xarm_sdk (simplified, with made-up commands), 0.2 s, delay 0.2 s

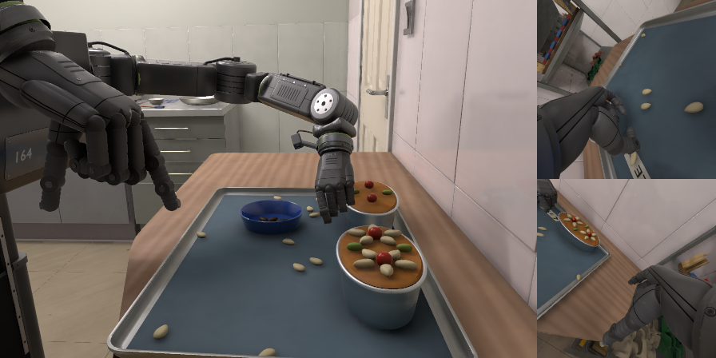R 419 -309 1166, 0 0 -100, 99 13 0, 61, tips 12 -11 103, 13 89 104, 5 36 62, -8 33 55, -18 33 50. L 575 100 994, 14 -1 -99, 9 100 0, 14, tips 14 -21 90, 14 -58 91, 5 -36 62, -8 -34 55, -18 -33 50. Base. Camera 607 -600 1273, -19 94 -28, 98 19 -2
right.set_servo_cartesian([418.6, -309.1, 1165.8, 179.9, -0.1, 97.3])
right.set_gripper_position(641)
right.move_thumb(12.5, -10.6, 103.1)
right.move_index(13.1, 89.1, 103.8)
right.move_middle(5.2, 36.3, 62.0)
right.move_ring(-8.2, 33.2, 55.1)
right.move_little(-18.1, 33.1, 49.6)
left.set_servo_cartesian([574.6, 100.2, 994.2, 179.8, 8.3, 174.7])
left.set_gripper_position(146)
left.move_thumb(14.3, -20.9, 90.3)
left.move_index(14.4, -58.4, 91.2)
left.move_middle(5.2, -36.3, 62.5)
left.move_ring(-8.0, -33.6, 55.4)
left.move_little(-18.0, -33.0, 49.9)
base.move(0.0, 0.0, 0.0)

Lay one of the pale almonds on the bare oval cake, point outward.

right.set_servo_cartesian([418.6, -309.8, 1165.4, 179.9, -0.1, 97.3])
right.set_gripper_position(640)
right.move_thumb(12.5, -10.1, 103.5)
right.move_index(13.3, 88.5, 103.9)
right.move_middle(5.2, 36.3, 62.2)
right.move_little(-18.3, 33.1, 49.2)
left.set_servo_cartesian([528.6, 34.0, 959.9, 180.0, 0.4, 169.0])
left.set_gripper_position(150)
left.move_thumb(14.3, -20.7, 90.3)
left.move_index(14.4, -58.9, 91.2)
left.move_middle(5.2, -36.4, 62.2)
left.move_ring(-8.1, -34.2, 54.9)
left.move_little(-17.5, -32.8, 49.6)
base.move(-0.2, -0.1, 0.0)
